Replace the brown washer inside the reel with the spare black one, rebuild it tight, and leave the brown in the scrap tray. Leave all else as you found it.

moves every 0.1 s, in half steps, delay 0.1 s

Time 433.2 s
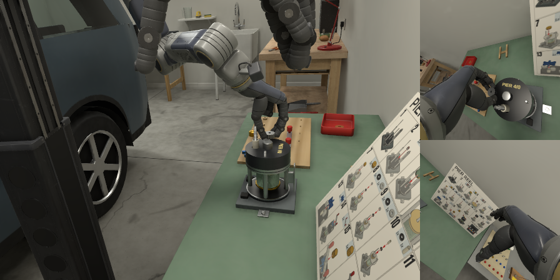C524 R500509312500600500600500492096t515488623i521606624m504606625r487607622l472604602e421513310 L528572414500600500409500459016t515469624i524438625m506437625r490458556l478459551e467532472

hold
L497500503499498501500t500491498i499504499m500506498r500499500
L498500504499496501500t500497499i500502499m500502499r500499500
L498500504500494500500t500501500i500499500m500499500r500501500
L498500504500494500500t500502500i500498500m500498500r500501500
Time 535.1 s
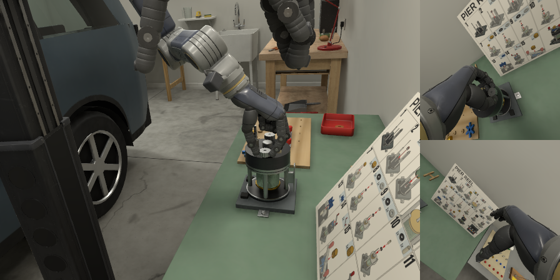C524 R500509312500600500600500492096t515488623i521606624m504606625r487607622l472604602e421513310 L522572394500600500403500525017t516470624i524438625m506438625r491460560l479461555e473529474

L500498503500602500500l500499498e535468568
L500500503499598499500r500499498l500499498
L498500504499592501500r500499498
L498500504500588503500
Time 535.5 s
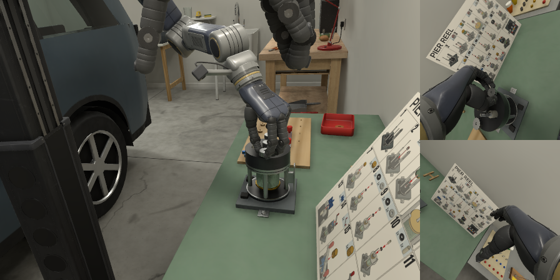C524 R500509312500600500600500492096t515488623i521606624m504606625r487607622l472604602e421513310 L522572394500600500453500589017t516470624i524439625m506438625r490459557l479459552e483519490

L501500504501584501500r500499499l500499499
L501498504500582500500
L501498504499582501500
L501500504500590503500t498488497r499499499
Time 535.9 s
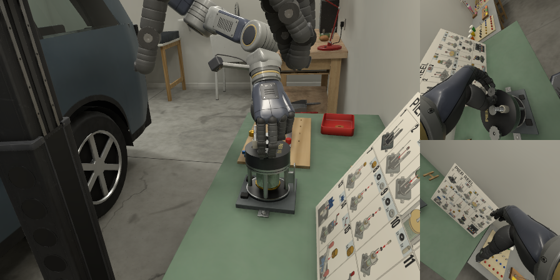C524 R500509312500600500600500492096t515488623i521606624m504606625r487607622l472604602e421513310 L522572394501600501506499600017t516470624i524438625m506438625r490458557l478458551e493510490

L500500503501600501500
L501498501500606500500
L501498501499606501500m500508497r500499500e538454384
L500496500500572503500
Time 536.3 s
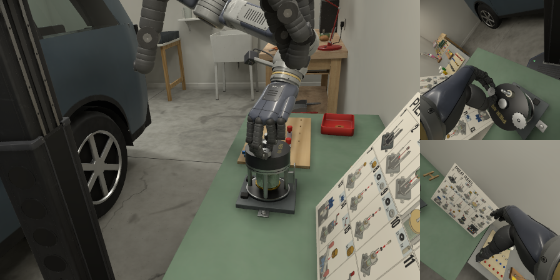C524 R500509312500600500600500492096t515488623i521606624m504606625r487607622l472604602e421513310 L522573394501600500572499569017t515470624i524438625m506438625r490458556l478458551e502504475

L500496500501528501500
hold
L499496501500500500500
hold
